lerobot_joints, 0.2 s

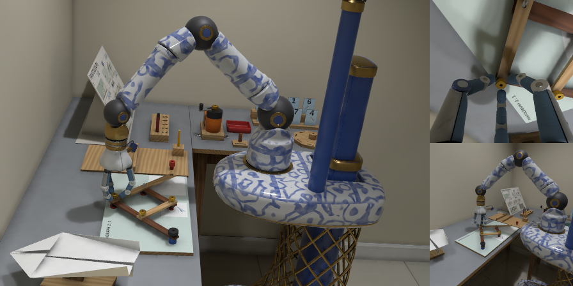R joints 1 42 23 99 -22 44 -88, 527 130 58, 0 0 -100, -50 87 0, 27, tips 0 -21 147, 19 11 146, -19 11 146. Torso joints 532. Base. Camera 420 1538 862, -11 -91 -40, -99 7 10
{"j1.pos": 1.4, "j2.pos": 41.9, "j3.pos": 23.0, "j4.pos": 98.9, "j5.pos": -22.1, "j6.pos": 43.8, "j7.pos": -87.5, "grip.pos": 19, "thumb_x.pos": 0.0, "thumb_y.pos": -21.2, "thumb_z.pos": 146.8, "index_x.pos": 18.5, "index_y.pos": 10.9, "index_z.pos": 146.5, "middle_x.pos": -18.6, "middle_y.pos": 11.1, "middle_z.pos": 146.5, "t1.pos": 531.5, "forward.pos": 0.0, "left.pos": 0.0, "turn_left.pos": 0.0}

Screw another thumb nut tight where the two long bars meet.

{"j1.pos": 6.2, "j2.pos": 43.6, "j3.pos": 29.8, "j4.pos": 98.9, "j5.pos": -28.8, "j6.pos": 45.4, "j7.pos": -111.1, "grip.pos": 19, "thumb_x.pos": 0.0, "thumb_y.pos": -21.2, "thumb_z.pos": 146.8, "index_x.pos": 17.9, "index_y.pos": 10.9, "index_z.pos": 146.4, "middle_x.pos": -18.8, "middle_y.pos": 11.2, "middle_z.pos": 146.5, "t1.pos": 531.5, "forward.pos": 0.1, "left.pos": -0.1, "turn_left.pos": 0.0}
